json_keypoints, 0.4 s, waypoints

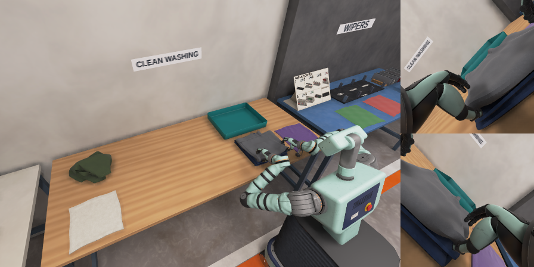R 525 -111 71, 42 1 -91, 91 1 42, 48, tips 13 9 105, 18 70 105, 3 70 105. L 522 105 72, 43 1 -90, -90 -1 -43, 48, tips 13 -9 104, 18 -70 105, 3 -70 105. Base. Camera -119 851 1064, 68 -33 -65, -44 -90 -2
{"right": {"points": [474.9, -112.3, 179.6, 494.2, -111.1, 56.4, 556.1, -110.7, 84.9], "thumb": [12.6, 9.2, 104.5], "index": [18.1, 69.9, 105.1], "middle": [3.2, 70.2, 105.0]}, "left": {"points": [470.9, 104.5, 180.1, 491.5, 104.7, 57.0, 553.1, 105.5, 86.2], "thumb": [13.0, -9.0, 104.5], "index": [17.5, -70.0, 105.2], "middle": [3.1, -69.7, 105.2]}, "base": [0.0, 0.0, 0.000]}

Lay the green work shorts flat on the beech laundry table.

{"right": {"points": [474.8, -112.2, 180.9, 491.3, -111.0, 56.3, 559.0, -110.6, 87.6], "thumb": [12.7, 5.0, 104.4], "index": [18.1, 73.4, 105.0], "middle": [3.3, 72.1, 104.9]}, "left": {"points": [472.1, 104.5, 181.8, 488.5, 105.3, 57.3, 555.6, 106.1, 88.1], "thumb": [13.1, -6.5, 104.4], "index": [17.5, -71.9, 105.1], "middle": [3.1, -73.5, 105.1]}, "base": [-0.2, -0.1, -0.001]}
